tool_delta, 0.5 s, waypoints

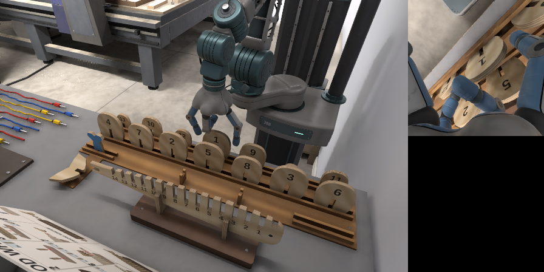R 34 490 620, 0 100 0, -39 0 -92, 83, tips 0 -126 136, 79 0 157, 0 -24 106, -39 0 157. Base. Camera 578, 2 63 78, 100 -3 0

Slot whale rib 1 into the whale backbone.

R500500521500500500501t500500500i500500500m500501492r500500500 B500500500
